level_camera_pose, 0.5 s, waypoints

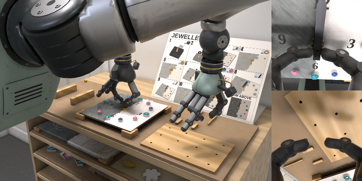R 202 373 721, -1 100 1, -88 0 -47, 23, tips 0 -21 129, 23 98 134, 0 19 131, -23 103 129. L -46 401 912, 0 100 -1, 80 -1 -60, 11, tips 0 16 129, 23 -103 129, 0 -13 131, -23 -104 128. Base. Camera 465, 0 36 93, 100 1 0
R550593430499600501412500453023t500500500i500500500m500500500r500500500 L488600478500600499580499440011t500500500i500500500m500500500r500500500 B500500500

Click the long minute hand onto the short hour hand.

R550593430500600501412500453023t500499500i500504496 L488602478500600499580499440000t500487492m500519488
